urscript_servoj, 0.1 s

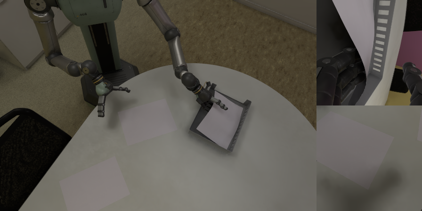R joints 10 11 -25 122 -36 -70 124, 556 -1 866, 69 37 -62, 54 -83 11, 126, tips 0 -102 125, 23 102 129, 0 102 129, -23 103 129. L joints 22 33 -18 86 25 -62 -145, 712 522 845, 64 57 -52, 38 35 86, 55, tips 0 64 148, 23 -12 147, 0 -8 147, -23 -11 147. Torso joints 665. Camera 1068 5 1934, -38 18 -91, 29 96 6
servoj([0.1705, 0.1861, -0.4372, 2.1327, -0.6278, -1.2139, 2.1723]) # right
rq_move(0) # right
set_thumb([0.000, -0.102, 0.125]) # right
set_index([0.023, 0.102, 0.129]) # right
set_middle([0.000, 0.102, 0.129]) # right
set_ring([-0.023, 0.103, 0.129]) # right
servoj([0.3907, 0.5841, -0.3082, 1.4982, 0.4311, -1.0902, -2.5324]) # left
rq_move(144) # left
set_thumb([0.000, 0.064, 0.148]) # left
set_index([0.023, -0.012, 0.147]) # left
set_middle([0.000, -0.008, 0.147]) # left
set_ring([-0.023, -0.011, 0.147]) # left
set_torso([0.665])

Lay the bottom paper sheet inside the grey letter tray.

set_thumb([0.000, -0.103, 0.125]) # right
set_ring([-0.023, 0.102, 0.129]) # right
servoj([0.3658, 0.6388, -0.3906, 1.5953, 0.5371, -1.1400, -2.5358]) # left
rq_move(135) # left
set_thumb([0.000, 0.071, 0.147]) # left
set_index([0.023, -0.011, 0.146]) # left
set_middle([0.000, -0.009, 0.147]) # left
set_ring([-0.023, -0.011, 0.146]) # left
